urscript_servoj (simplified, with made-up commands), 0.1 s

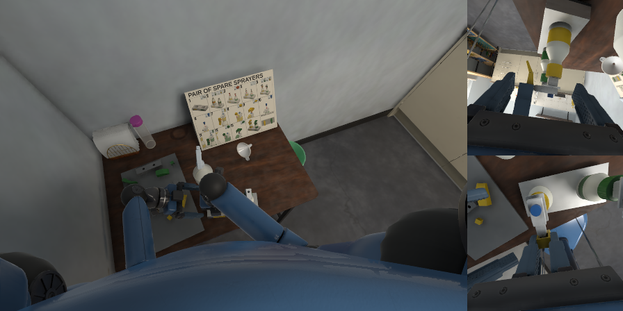R joints -46 -3 105 0 -101 -131, 314 32 189, 0 1 -100, -4 -100 -1, 19. L joints 14 -12 95 54 -97 -103, 346 98 185, 1 -83 -56, 100 1 -1, 94. Torso joints 843. Base. Camera 94 -6 990, 47 -5 -88, -10 -100 0
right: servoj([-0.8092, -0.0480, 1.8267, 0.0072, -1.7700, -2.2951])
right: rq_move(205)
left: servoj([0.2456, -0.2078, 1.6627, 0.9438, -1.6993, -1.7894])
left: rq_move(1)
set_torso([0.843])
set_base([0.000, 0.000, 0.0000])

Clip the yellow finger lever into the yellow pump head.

right: servoj([-0.7893, -0.0295, 1.8061, 0.0057, -1.7668, -2.3157])
right: rq_move(231)
